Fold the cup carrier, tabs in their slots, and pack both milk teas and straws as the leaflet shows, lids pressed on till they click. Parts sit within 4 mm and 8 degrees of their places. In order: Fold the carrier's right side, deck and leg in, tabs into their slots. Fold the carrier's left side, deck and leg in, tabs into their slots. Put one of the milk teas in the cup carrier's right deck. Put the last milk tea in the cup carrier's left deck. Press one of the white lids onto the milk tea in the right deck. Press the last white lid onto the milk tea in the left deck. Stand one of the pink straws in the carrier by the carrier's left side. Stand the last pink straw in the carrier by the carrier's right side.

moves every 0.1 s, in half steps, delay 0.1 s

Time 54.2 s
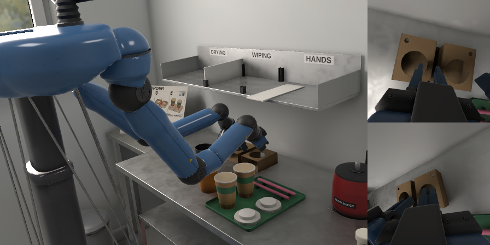C518 R563649612539570560550538423020e487627521 L547657639541586529560499420031e448618595

R441464419487516482540 L446442541512510486500
R440464417488516484540 L437442553512514483500
R438466419488518484540 L435442554510516483500
R439470416486518485530 L439446551511514484500
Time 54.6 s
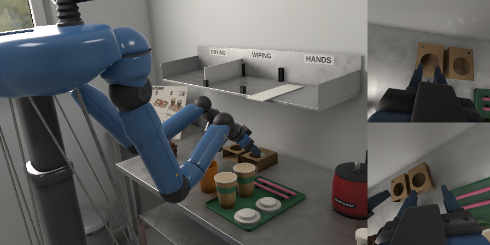C518 R550641594554569548544525414078e473634509 L534644648554578531552499414031e435625597

R438474414486518485500 L445450547511514484500
R436482413489520486500 L459464536509510488500
R436488413489520486500 L473476523505506494500
R436492413490520487500 L487488512
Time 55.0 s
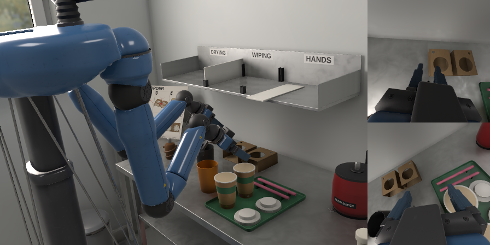C518 R536637575568566533533513407094e461637496 L524635656563571531545500411031e427629598

R436496413492520489500
R435498411492520489500
R438500411492520489500
R442502421492518489500
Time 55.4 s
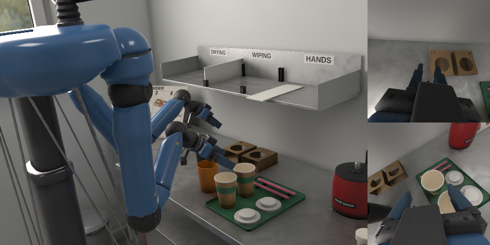C518 R522636556577561519520505402094e454637478 L524635657563571531545500410031e427629599

R451502432493516490500
R467502453495510494500
R482502473496506495500 L500500500
R492500489
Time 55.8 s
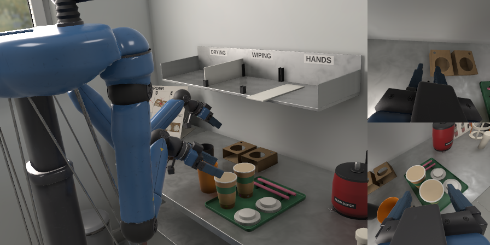C518 R514636545581557510512501401094e454635467 L524635657563571531545500410031e427628599

hold
hold
hold
hold
R508514501498500501500
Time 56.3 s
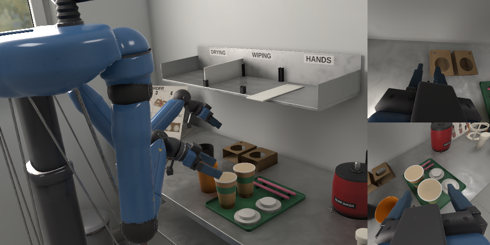C518 R514636545582557510511500401094e454635467 L524635657563571531545500411031e427629599

R520528503
R525536503
R528540504
R530540503
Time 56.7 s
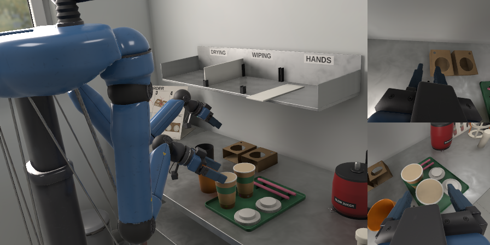C518 R519644546581557509511500401094e452634467 L524635657563571531545500411031e427629599

R530538503
R524534502
R520528503
R515520504
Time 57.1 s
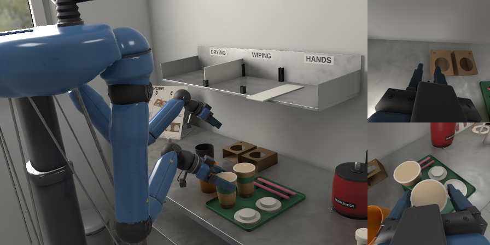C518 R525651546581558509511499401094e450634468 L524635657563571531545500411031e427629599

R511514502
R506508501
R502502499
hold
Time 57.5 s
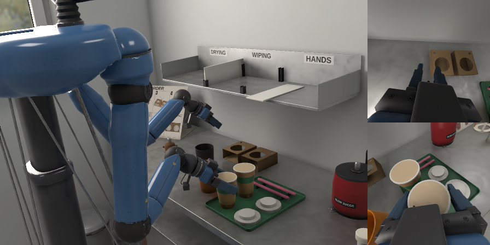C518 R527653546581557509511500401094e449635468 L524635657563571531545500411031e427629599

R500500500501500502483
R500500500
hold
hold
hold
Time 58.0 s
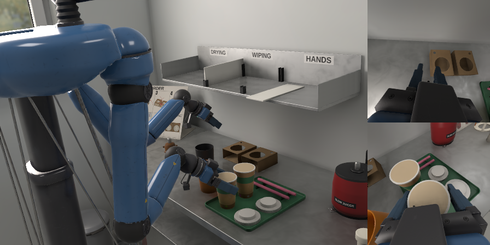C518 R527653546581558509511500401087e449635468 L524635657563571531545500411031e427629599

hold
hold
hold
R500482500500500500504
R500464500
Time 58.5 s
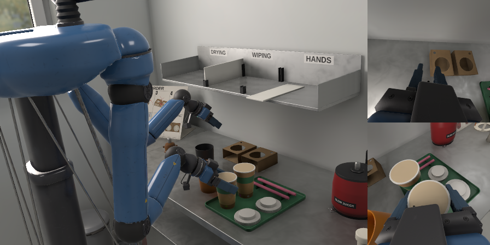C518 R527652546581558509512500401084e449635468 L524635657563571531545500411031e427629599

R498450501
R498442501
R498440507499498498500
R498442517499496498500
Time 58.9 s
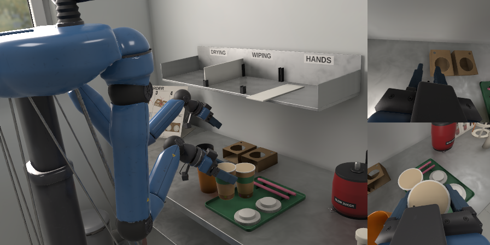C518 R526641547581558510512500401084e451636472 L524635657563571531545500411031e427629599

R497440540500492500500
R494436562500488500500
R500438576500486500500
R510442583502486499500
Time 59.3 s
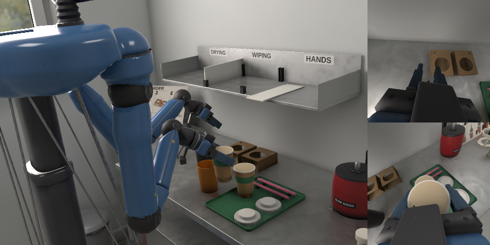C518 R526628559580558516520499402084e457638487 L524635657563571531545500411031e427629599

R528460587502486499500
R544482587500484500500
R554500585500482500500
R558510584500482500500
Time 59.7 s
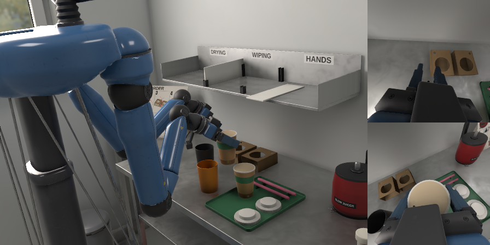C518 R535623578577558525531499405084e464636504 L524635657563571531545500411031e427629599

R556518583500484500500
R554524585501484502500
R554528585503482500500
R553528583502482499500
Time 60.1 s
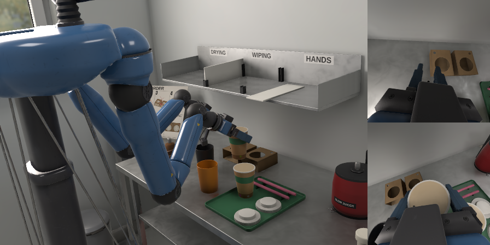C518 R548628597573558535543500410084e471633515 L524635657563571531545500411031e427629599

R553526583500482500500
R552526581500484500500
R551526577500486500500
R547524572501486502500
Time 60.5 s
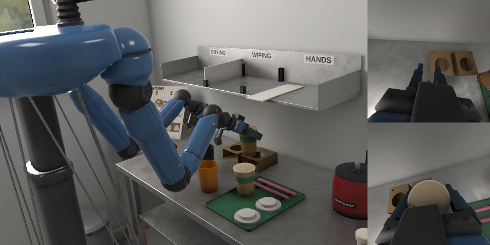C518 R559634615569558543553499415084e480627526 L524635657563571531545500411031e427629599

R540518560501488502500
R531512544500492500500
R519508528500496500500
R510504517
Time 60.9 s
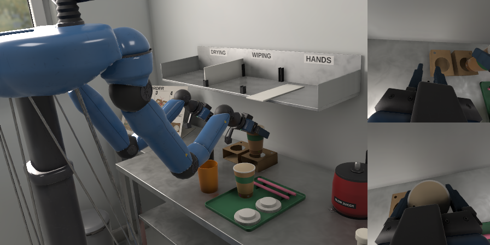C518 R567638626566558547559499419084e486622533 L524635657563571531545500411031e427629599

R505502506502498499500
hold
L499498498
hold
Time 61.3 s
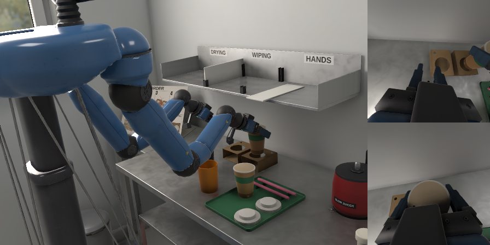C518 R568638627566558548559500420084e486621533 L524635657563571531545500411031e427629599

R499500498
R497516500501500502500
R496534501
R496544498
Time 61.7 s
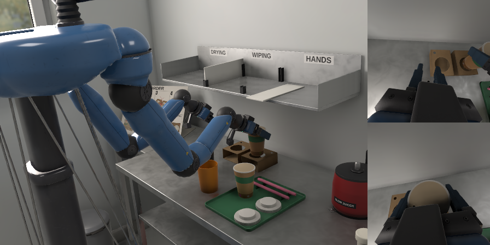C518 R567642627565558549559500420084e486622533 L524635657563571531545500411031e427629599

R499546498
R499538498
R499530498
R497522500
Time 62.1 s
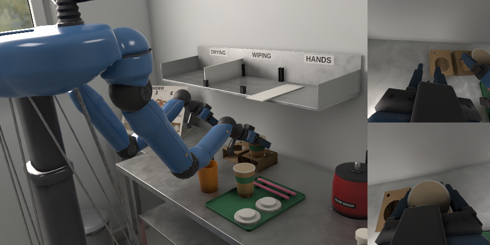C518 R567652627565558549559500420084e485623532 L524635657563571531545500411031e427629599

R497516500
R499506498
R499500498
R499500498498500501500
hold
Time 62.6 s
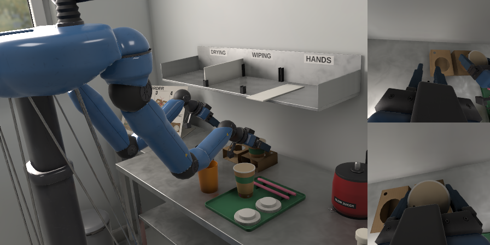C518 R567654627565558549560500420084e485623532 L524635657563571531545500411031e427629599

hold
R499502498500500500510
hold
hold
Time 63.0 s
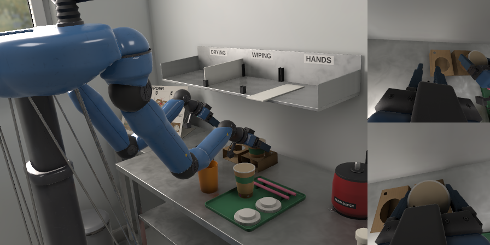C518 R567654627565558549560500420084e485623532 L524635657563571531545500411031e427629599

hold
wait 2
R500498500
hold
hold
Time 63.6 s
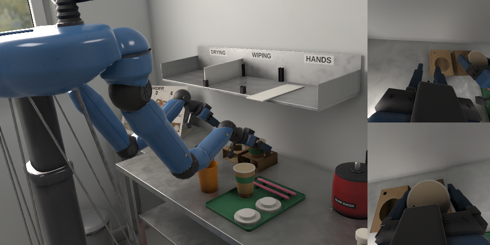C518 R567654627565558549560500420094e485623532 L524635657563571531545500411031e427629599

R492484493 L494500499
R482468486 L490500500
R474460482 L484498499
R474458482 L482498499
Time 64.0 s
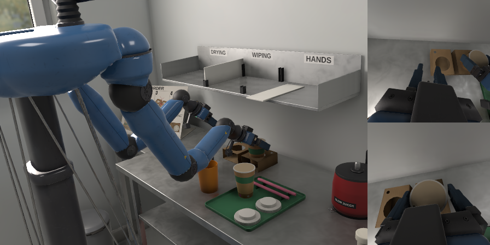C518 R564649625565558549560500420094e483625529 L522635657563571531545500411031e426629598

R474458482 L479498498
R474460479 L477498500
R475468464498504501500 L473500501
R473476445500508503500 L470500500
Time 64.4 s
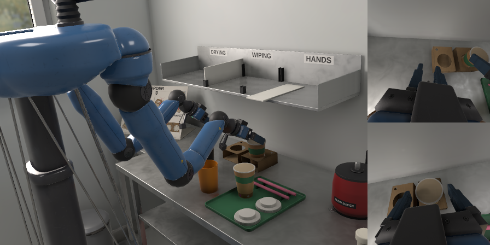C518 R559641620565558548559500420094e481627527 L518635657563571531545500410031e423630597

R466482423500512503500 L466500498
R463488405498514501500 L463500498
R462492401498514501500 L464498499
R462496401499514498500 L466500501
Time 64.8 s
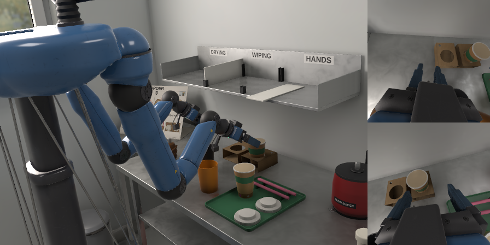C518 R550637600569560541551501414094e472634513 L509635657563571531545500410031e417633595

R462498401500514497500 L469500499
R462498401500514497500 L472500499
R461498399500512497500 L474498499
R461498402500510497500 L477500500
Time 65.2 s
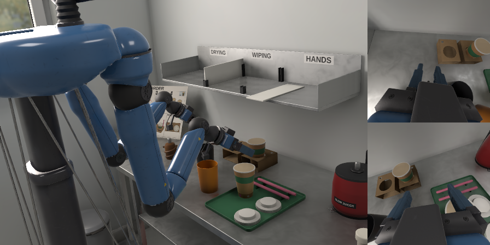C518 R541637578573558535543500410094e462637496 L503635657563571531545500410031e413634593

R463498408500510497500 L482500499
R468498419499510498500 L486500501
R478500441 L488500501
R486502465500504500500 L492500499
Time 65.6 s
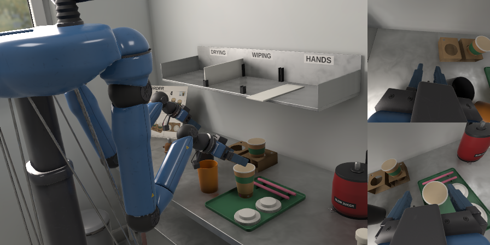C518 R534636561576558531538500407094e453637481 L499635657563571532545500411031e411635592

R494502485
R498500494
hold
L500500500
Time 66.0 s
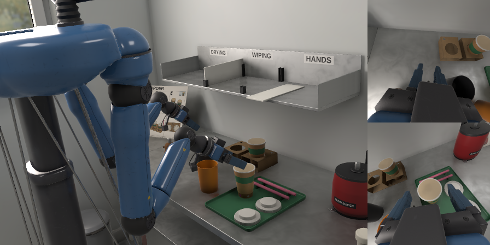C518 R533636559576558530537500407094e452637479 L499635656563571531545500411031e411635592

R501502502
R509512506
R518524507
R524534509
R526538511
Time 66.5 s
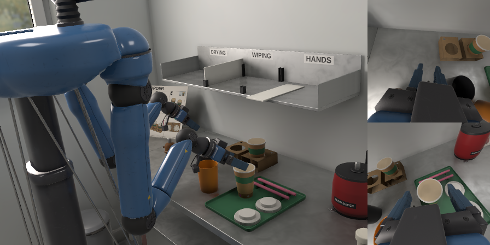C518 R536640560576558530537500407094e452637480 L499635656563571531545500411031e411635592

R526538511
R526538511
R523532510
R520526507
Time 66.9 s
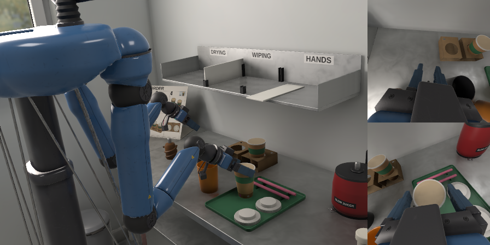C518 R542649562576558530537500407094e453637483 L499635656563571531545500411031e411635592

R514520505
R510516503
hold
hold
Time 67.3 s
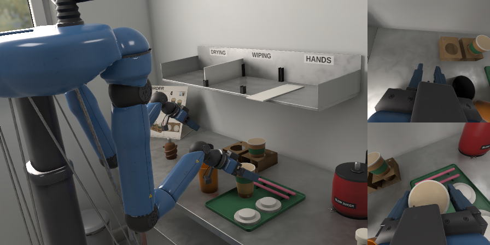C518 R545653563576558530537500407094e453637484 L499635656563571531545500411031e411635592

R500500500
R500500500500500500483
hold
hold
hold
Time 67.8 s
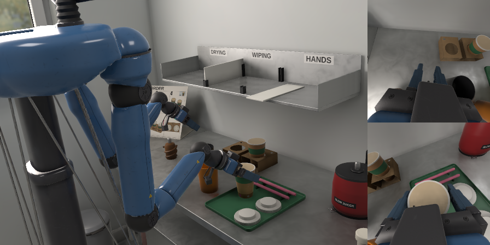C518 R545653564576557530537500407089e453637484 L499635656563571531545500411031e411635592

hold
hold
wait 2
R500482500
R500464500
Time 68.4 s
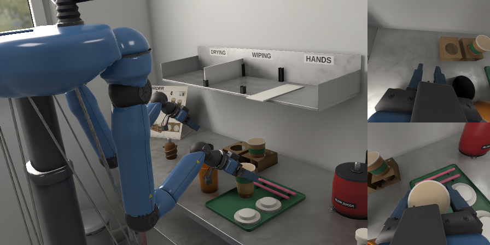C518 R545652563576558530537500407085e454637484 L499635656563571531545500411031e411635592

R500448500
R498444501
R499448508500498500500
R499458521500494500500
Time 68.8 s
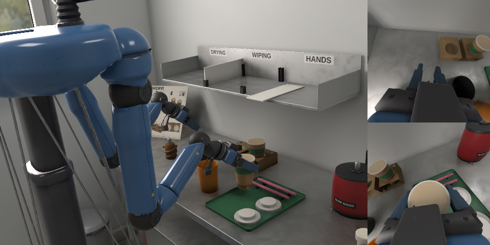C518 R545641564576558530537500407085e456638487 L499635656563571531545500411031e411635592

R499472548500488497500
R498488574499482498500
R497492592500478500500
R496488601501474502500
